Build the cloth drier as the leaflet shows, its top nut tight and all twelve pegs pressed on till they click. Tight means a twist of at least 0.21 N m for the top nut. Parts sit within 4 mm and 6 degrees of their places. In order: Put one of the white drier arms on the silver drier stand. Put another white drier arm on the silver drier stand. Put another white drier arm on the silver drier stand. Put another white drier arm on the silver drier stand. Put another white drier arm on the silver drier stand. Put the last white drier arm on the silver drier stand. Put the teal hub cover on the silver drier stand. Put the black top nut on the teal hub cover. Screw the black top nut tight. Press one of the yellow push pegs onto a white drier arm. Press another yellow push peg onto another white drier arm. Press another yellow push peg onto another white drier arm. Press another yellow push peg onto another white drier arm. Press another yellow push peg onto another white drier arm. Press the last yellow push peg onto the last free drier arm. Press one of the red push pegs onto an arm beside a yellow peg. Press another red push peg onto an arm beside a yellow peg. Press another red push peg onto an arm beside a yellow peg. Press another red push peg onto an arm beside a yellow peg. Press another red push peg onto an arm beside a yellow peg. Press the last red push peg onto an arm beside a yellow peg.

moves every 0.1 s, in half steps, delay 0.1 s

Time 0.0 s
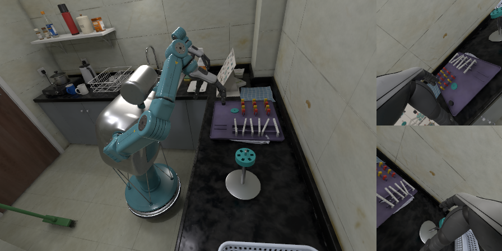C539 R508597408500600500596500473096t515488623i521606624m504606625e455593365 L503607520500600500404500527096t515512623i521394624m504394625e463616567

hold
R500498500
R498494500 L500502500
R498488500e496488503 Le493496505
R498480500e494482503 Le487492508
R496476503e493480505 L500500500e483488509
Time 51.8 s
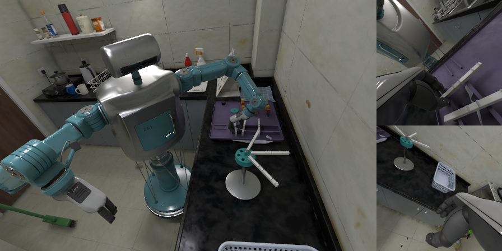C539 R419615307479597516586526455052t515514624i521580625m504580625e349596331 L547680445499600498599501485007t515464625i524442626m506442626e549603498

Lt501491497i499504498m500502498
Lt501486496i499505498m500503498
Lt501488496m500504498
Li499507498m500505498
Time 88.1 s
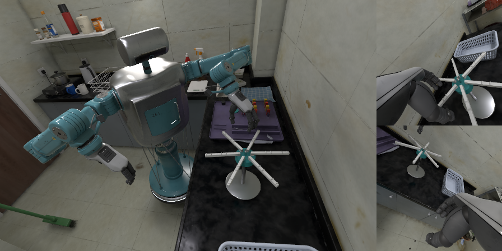C539 R426615335479597516586526455052t515514624i521580625m504580625e355596359 L537618390499600494434504575066t515494625i524413626m507412625e559581479

L524502631502532501500
L524502631504532501500
L523502630504532501500
L522502631503534500500
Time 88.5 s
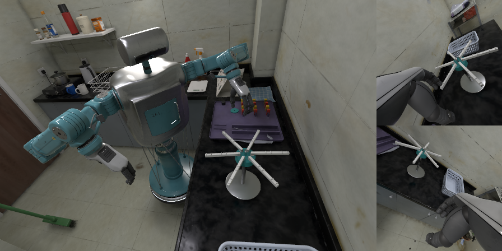C539 R426615335479597516586526455052t515514624i521580625m504580625e355596359 L542618415498600495451504587068t515495625i524412626m507411625e561588503

L523500633503534500500
L524500631503534500500
L526500629503534500500e427556616
L524500631502534501500e422558596
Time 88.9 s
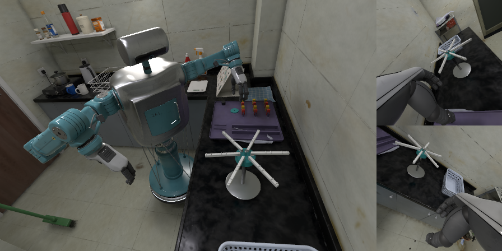C539 R426615335479597516586526455052t515514624i521580625m504580625e355596359 L547618443498600496474503596068t515495625i524412626m507411625e550598535

L524502631502534501500e424558575
L524508631501534498500e430552554
L524526625501534498500e431550545
L521548618503534500500e433544537
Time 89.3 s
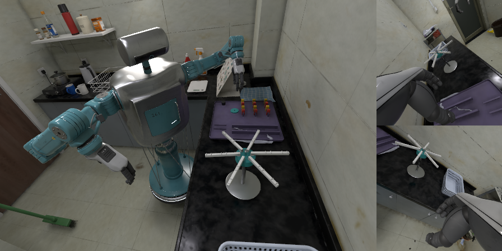C539 R426615336479597516586526455052t515514624i521580625m504580625e355596359 L552619474499600496502504600068t515495625i524412626m507411625e530614554

L521572606503534500500e437542529
L518590593503534500500e442538523
L515604581503532500500e449534516
L512612565503530500500e459506516
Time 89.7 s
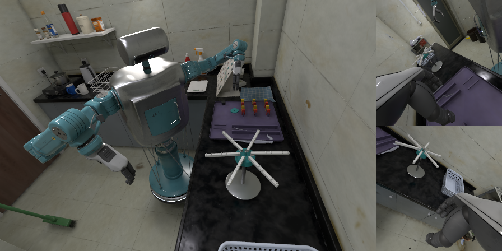C539 R426615336479597516586526455052t515514624i521580625m504580625e355596359 L556633494498600497524503597068t515495625i524412626m507411625e520620559

L511616551501528498500
L508616542501526498500
L505608529501524498500
L504596518501522498500e501520493
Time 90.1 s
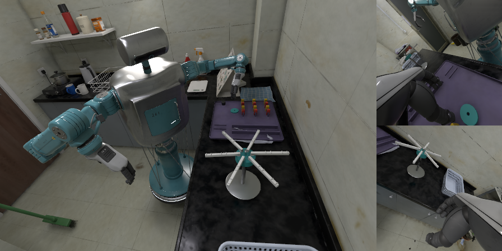C539 R426615336479597516586526455052t515514624i521580625m504580625e355596359 L558658506498600498544503590068t515495625i524412626m507411625e513623561

L501580511501516498500
L501566506501512498500
L500550503501508498500
L502536501
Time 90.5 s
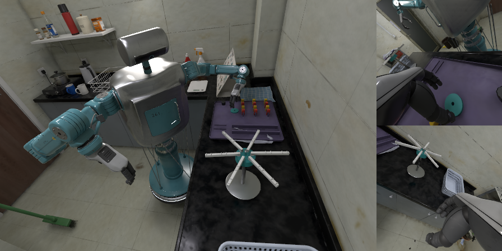C539 R426615335479597516586526455052t515514624i521580625m504580625e356596359 L558678509498600498556502583068t515495625i524412626m507411625e514626559

L500520500
L500506500
hold
hold
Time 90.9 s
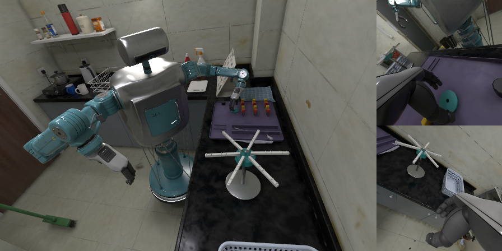C539 R426615335479597516586526455052t515514624i521580625m504580625e356596359 L558681509499600499556502583068t515495625i524412626m507411625e514627559

L502512497497500500500
L504526495496500499500
L501530496496500499500e501516493
L500526497e498516493
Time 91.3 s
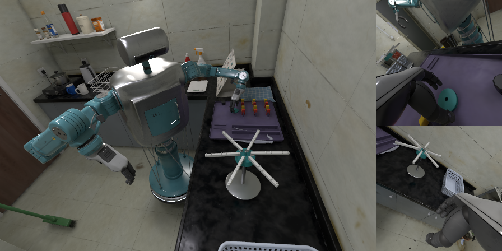C539 R426615335479597516586526455052t515514624i521580625m504580625e356596359 L559685508499600497556504582068t515495625i524412626m507411625e514628558

L500518500
L502512501
hold
L500506500
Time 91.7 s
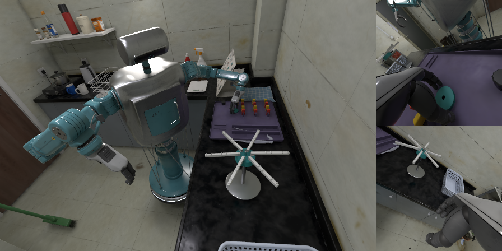C539 R426615335479597516586526455052t515514624i521580625m504580625e355596359 L559688508499600496556504583068t516494625i524412626m507411625e514630557

Lt499500500
Lt499500499
Li500501500m500503500
Lt499496500i500503500m500505500
Lt499494500
Li500503500m500505500
